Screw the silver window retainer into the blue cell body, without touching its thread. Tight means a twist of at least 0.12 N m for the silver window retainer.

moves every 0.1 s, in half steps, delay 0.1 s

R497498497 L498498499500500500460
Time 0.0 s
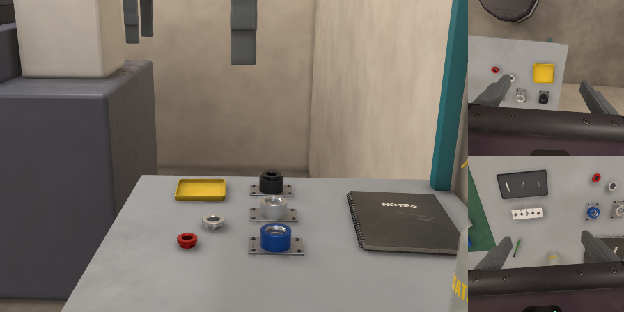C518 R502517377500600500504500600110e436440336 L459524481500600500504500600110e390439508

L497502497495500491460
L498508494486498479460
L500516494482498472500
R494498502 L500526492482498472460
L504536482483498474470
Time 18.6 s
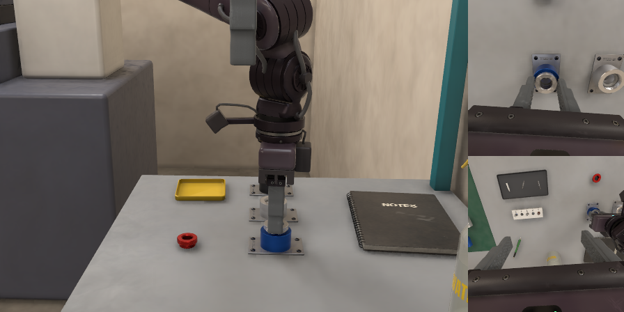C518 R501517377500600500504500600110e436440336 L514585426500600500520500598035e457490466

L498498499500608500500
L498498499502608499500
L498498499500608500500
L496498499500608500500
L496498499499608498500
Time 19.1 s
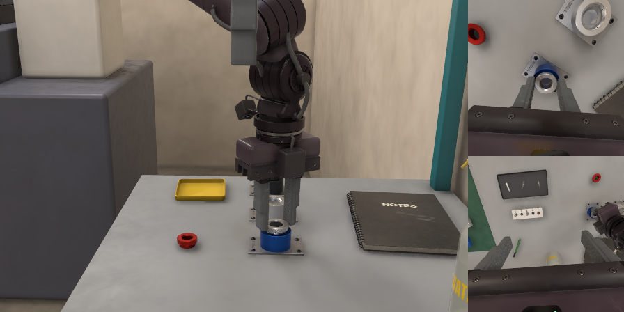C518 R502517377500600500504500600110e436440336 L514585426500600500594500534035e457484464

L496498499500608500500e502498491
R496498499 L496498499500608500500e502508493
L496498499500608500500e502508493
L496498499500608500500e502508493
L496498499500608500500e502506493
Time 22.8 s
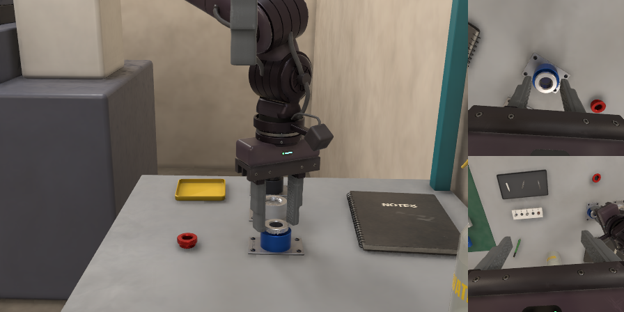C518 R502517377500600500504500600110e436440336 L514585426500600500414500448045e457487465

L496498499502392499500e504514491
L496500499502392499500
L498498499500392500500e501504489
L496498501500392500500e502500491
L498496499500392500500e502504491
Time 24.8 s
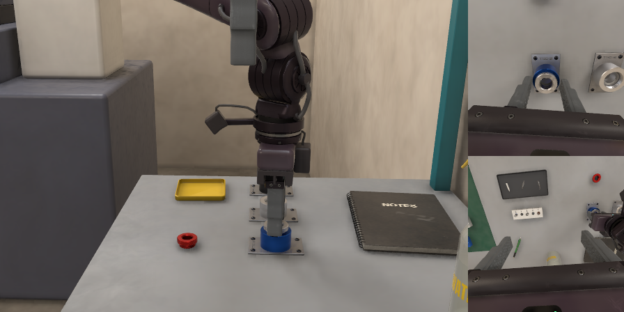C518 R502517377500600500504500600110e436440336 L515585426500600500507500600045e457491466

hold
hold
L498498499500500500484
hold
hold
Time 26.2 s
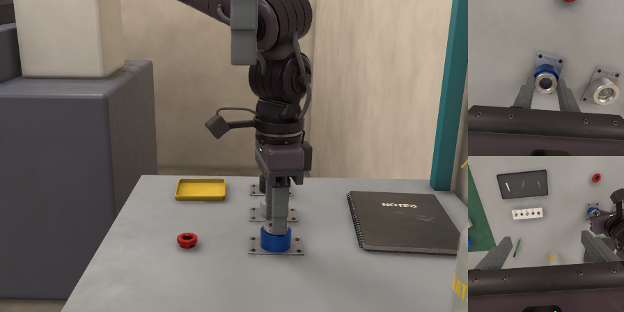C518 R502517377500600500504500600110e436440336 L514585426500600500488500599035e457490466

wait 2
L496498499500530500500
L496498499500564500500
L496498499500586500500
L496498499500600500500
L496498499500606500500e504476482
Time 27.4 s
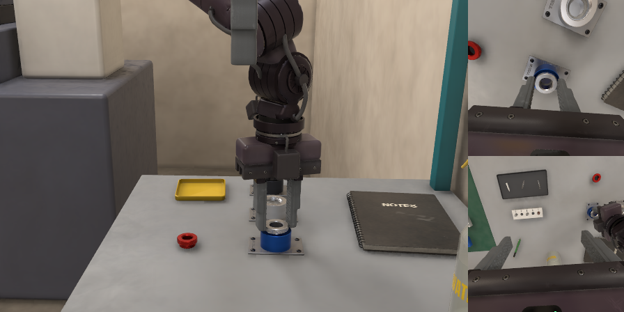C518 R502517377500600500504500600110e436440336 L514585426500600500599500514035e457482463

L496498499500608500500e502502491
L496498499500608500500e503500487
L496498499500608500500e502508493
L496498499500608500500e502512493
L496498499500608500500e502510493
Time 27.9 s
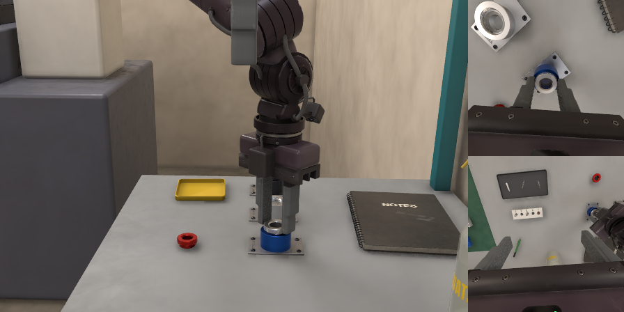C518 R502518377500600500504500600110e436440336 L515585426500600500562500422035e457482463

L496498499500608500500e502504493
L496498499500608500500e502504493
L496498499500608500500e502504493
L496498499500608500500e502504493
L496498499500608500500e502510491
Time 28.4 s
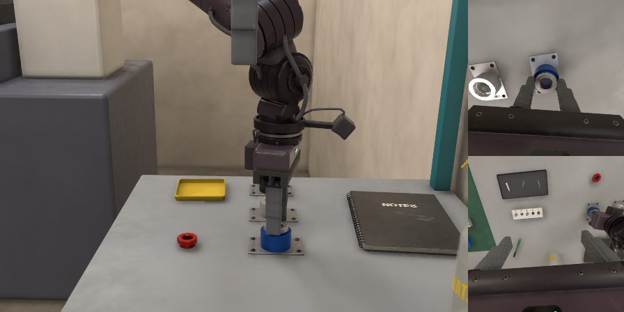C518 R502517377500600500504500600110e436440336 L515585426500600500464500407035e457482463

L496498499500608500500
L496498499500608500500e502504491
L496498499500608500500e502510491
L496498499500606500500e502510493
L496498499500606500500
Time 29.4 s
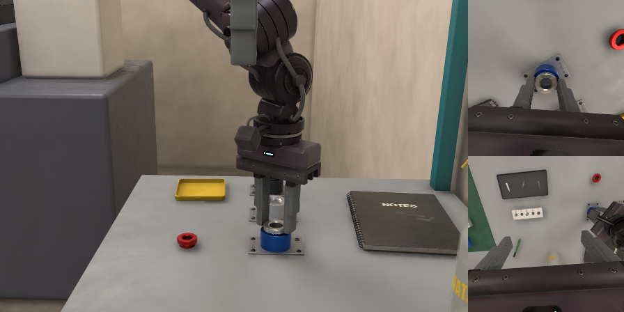C518 R502517377500600500504500600110e436440336 L514585426500600500422500562035e457478460

hold
hold
hold
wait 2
L498498499502470499500
L498498499502438499500
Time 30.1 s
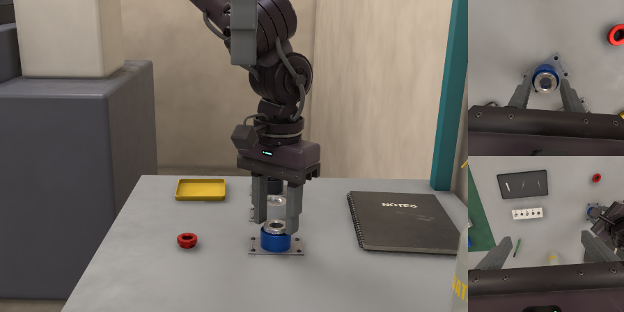C518 R502517377500600500504500600110e436440336 L514585426500600500423500564045e457477460

L498498499500416500500
L498498501500400500500
L496500501500392500500
L496500501499392498500
L496498501500392500500
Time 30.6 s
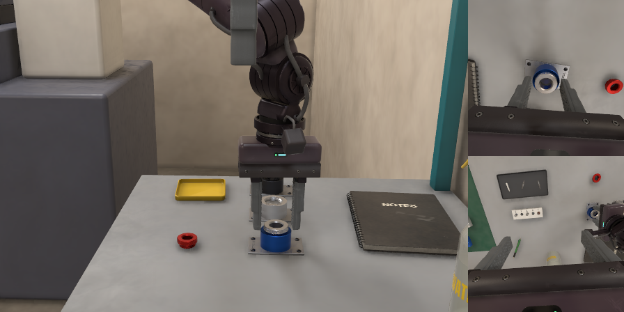C518 R502517377500600500504500600110e436440336 L514585426499600500401499487045e457483463

L498498499500392500500
L498498499500392500500
L496498499500394500500
L496498499500394500500e501516496
L496500499500392500500e504504491
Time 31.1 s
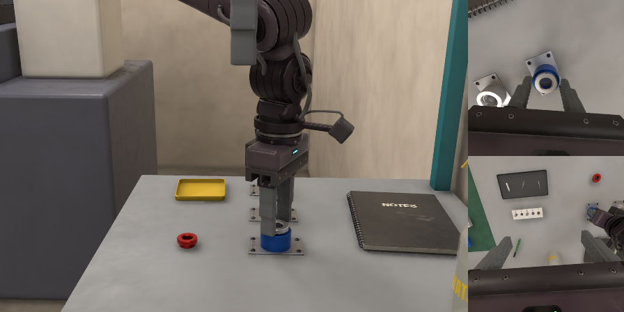C518 R502517377500600500504500600110e436440336 L514585426500600500461500408045e457490466

L498498499502392499500e503504487
L498496499502392499500e503500487
L498498499500392500500e503502489
L498498499500392500500e499504490
L496498499500392500500e502504491
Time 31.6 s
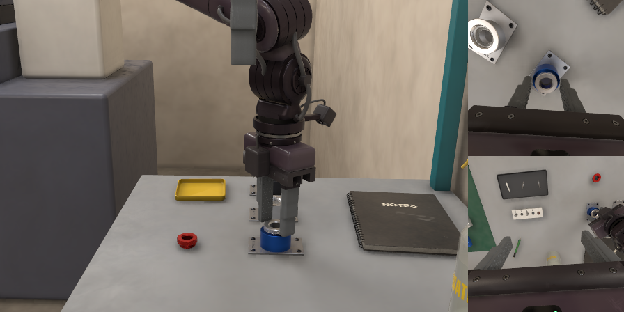C518 R502517377500600500504500600110e436440336 L515585426500600500559500419045e457490466

L496498501500392500500e504500491
L496498501500392500500
L498498499500392500500e502508491
L496500501500392500500e504502491
L496498499500392500500e504502491
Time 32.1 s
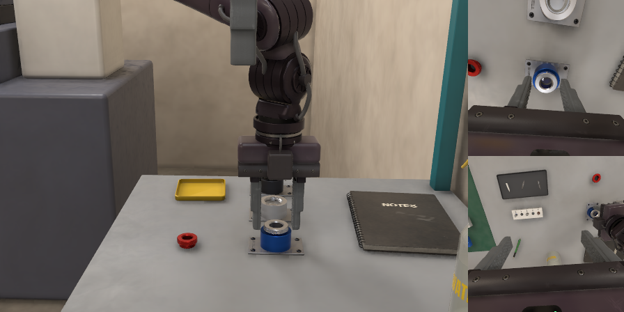C518 R502517377500600500504500600110e436440336 L514585426500600500599500511045e457491466

L496498499500392500500e502504491
L498498499500392500500e505498486
L498498501500392500500
L498498499500396500500e501504489
L494500502500408500500
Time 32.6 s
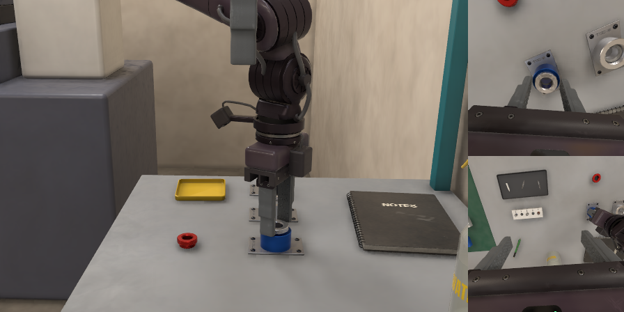C518 R502517377500600500504500600110e436440336 L515585426500600500541500591045e457491466

L496496499500428500500
L496498499500458500500
hold
hold
L496498501500502500484
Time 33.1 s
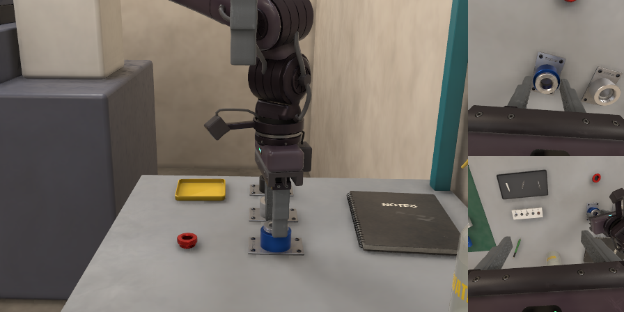C518 R502517377500600500504500600110e436440336 L514585426500600500488500599045e457493466

hold
L498498501500500500500
hold
hold
hold
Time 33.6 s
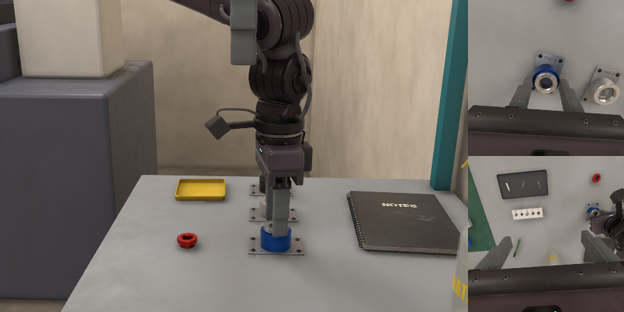C518 R502517377500600500504500600110e436440336 L515585426500600500488500599036e457493466

hold
L496498499500500500493
L496498499500500500504
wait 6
L496498499500516500500
L496498499500536500500
L496498499500566500500e505486486
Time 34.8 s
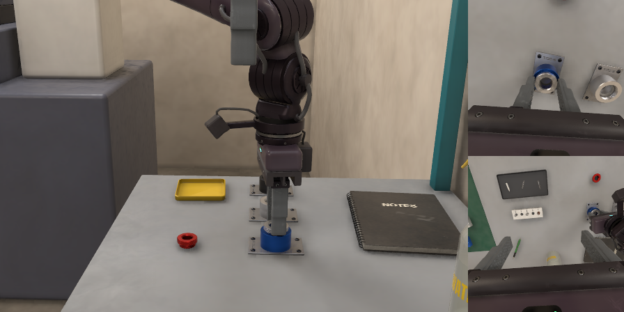C518 R502517377500600500504500600110e436440336 L515585426500600500497500600035e457492466

L496498499500592500500
L496498499500602500500
L496498499500604500500e504478482
L496498499500604500500
L496498499500606500500
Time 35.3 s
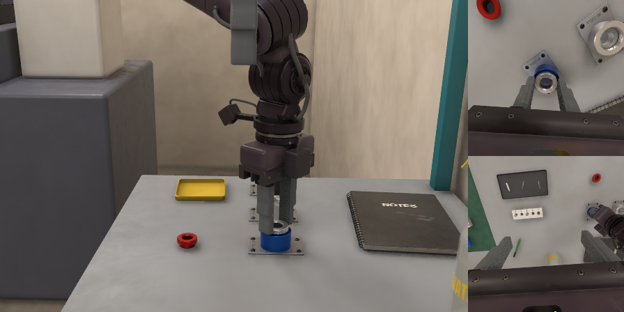C518 R502517377500600500504500600110e436440336 L515585426500600500576500565035e457487465

L496498499500606500500
L496498499502604499500
L496498499500604500500e502498485
L496498499500606500500e502508491
L496498499500604500500e502512493
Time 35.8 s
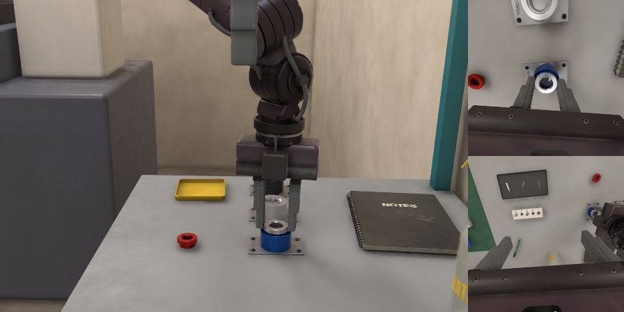C518 R502517377500600500504500600110e436440336 L514585426500600500596500470035e457482463

L496500499500604500500e502510493
L496500499500606500500e502506491
L496500499500606500500e502506491
L496500499500604500500e502506491
L496500499500604500500e502506491
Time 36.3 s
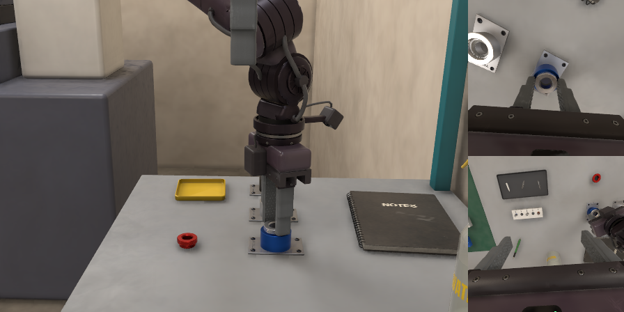C518 R502517377500600500504500600110e436440336 L514585426500600500526500403035e457482463

L496500499500606500500e502506491
L496500499500606500500e502506491
L496500499500604500500e502506491
L496500499500604500500e502504491
L496500499500606500500e502506491
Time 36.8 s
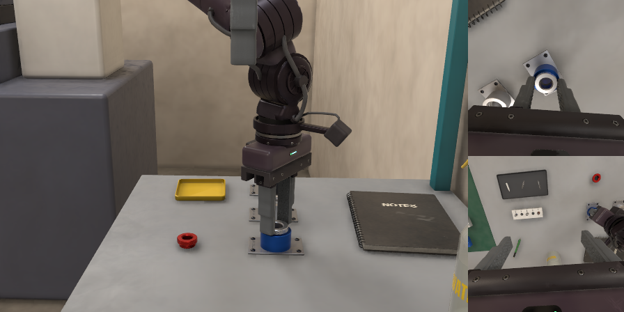C518 R502517377500600500504500600110e436440336 L514585426500600500432500427035e457482463

L496500499500606500500e502508491
L496500499500604500500e502508491
L496500499500602500500
L496500499500588500500
L496500499500574500500e502494483
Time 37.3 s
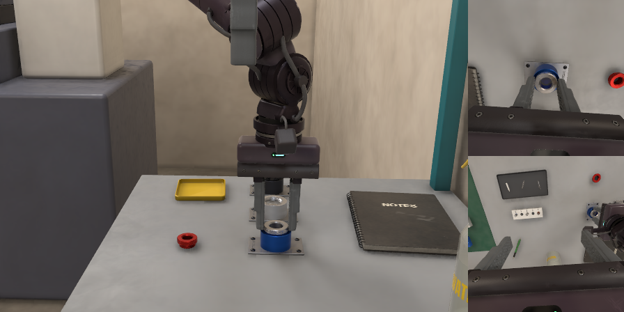C518 R502517377500600500504500600110e436440336 L515585426500600500401500516035e457481462

L496500499502560499500
L496500499502550499500
L496500499500540500500
L496500499500530500500
L496500499500516500500
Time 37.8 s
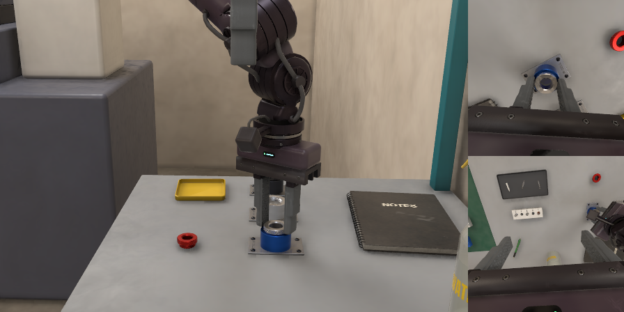C518 R502517377500600500504500600110e436440336 L514586426500600500420500560035e457478460

L496498501500506500500
hold
hold
L496498501500500500521
hold
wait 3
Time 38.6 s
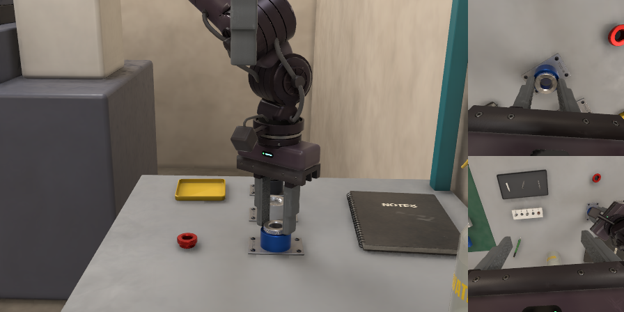C518 R502517377500600500504500600110e436440336 L514586426500600500423500564035e457477460

L498498499
hold
hold
L498492501
L498478501
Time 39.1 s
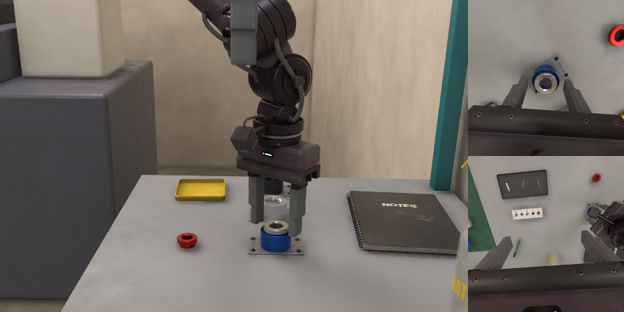C518 R502517377500600500504500600110e436440336 L514585426500600500423500564056e457477460

L498458499
L498436499
L496420501
L496414501
L496426499
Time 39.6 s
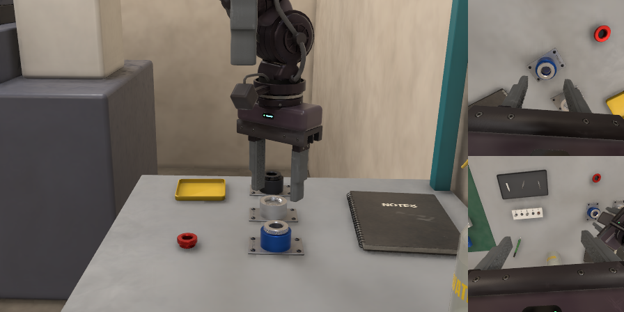C518 R502517377500600500504500600110e436440336 L514570426500600500423500564056e455469462

L498450499
L498474501
hold
hold
hold
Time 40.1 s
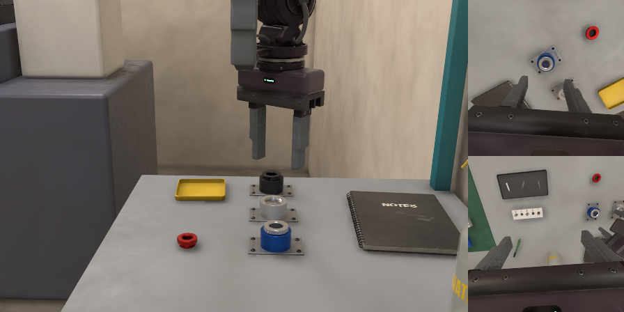C518 R502517377500600500504500600110e436440336 L514561426500600500423500564056e453462463

L496498499
hold
hold
hold
hold
hold
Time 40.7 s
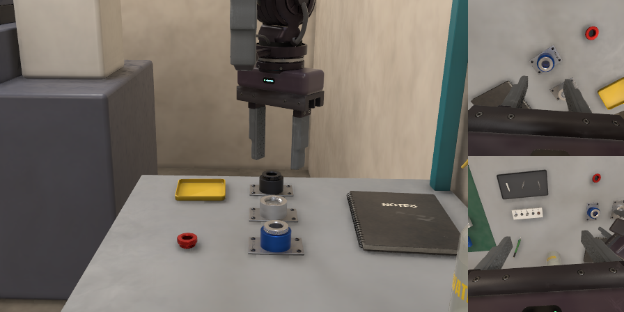C518 R502517377500600500504500600110e436440336 L514561426500600500423500564056e453462463

hold
hold
hold
hold
hold
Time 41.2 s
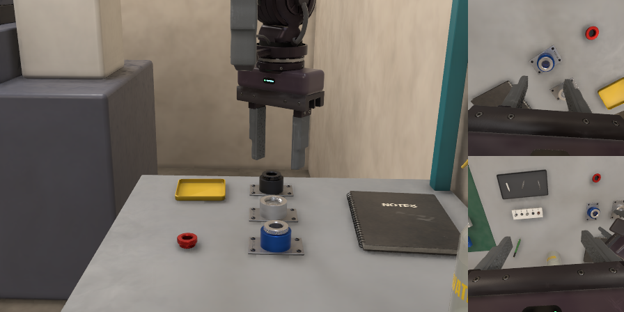C518 R502517377500600500504500600110e436440336 L514561426500600500423500564056e453462463

done
